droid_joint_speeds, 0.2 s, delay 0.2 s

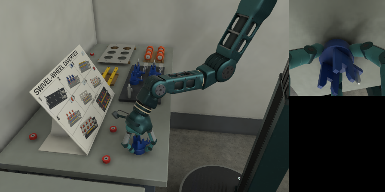R joints -47 18 75 10 -55 164, 391 356 22, 0 -1 -100, -50 -86 1, 43, tips 0 -31 151, 26 15 151, -26 15 151. Torso joints 811. Base. Camera 152 900 632, 31 -78 -55, -93 -38 1

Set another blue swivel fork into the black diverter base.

[0.08, -0.08, 0.57, -0.05, -0.49, 0.10, 0.81, 0.000, 0.000, 0.000, 0.000, 0.000, 0.000, 0.000, 0.000, 0.000, 0.000, 0.000, 0.000, 0.00]
